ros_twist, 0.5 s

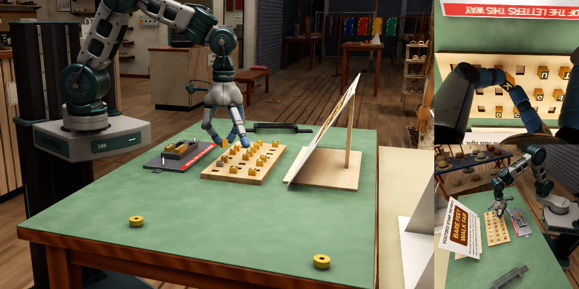R 515 164 80, 1 0 -100, 31 95 1, 15, tips 0 -16 157, 120 0 142, 0 19 157, -120 0 142. Base. Camera 1358 -717 400, -68 69 -27, 71 70 0

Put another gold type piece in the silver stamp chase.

twist: {linear: {x: -0.144, y: -0.029, z: 0.004}, angular: {x: 0.00, y: 0.00, z: 1.97}}
gripper: {position: 0.000}
thumb: {thumb_x: 0.000, thumb_y: 0.000, thumb_z: 0.000}
index: {index_x: 0.000, index_y: 0.000, index_z: 0.000}
middle: {middle_x: 0.000, middle_y: 0.000, middle_z: 0.000}
ring: {ring_x: 0.000, ring_y: 0.000, ring_z: 0.000}
cmd_vel: {linear: {x: 0.000, y: 0.000}, angular: {z: 0.000}}
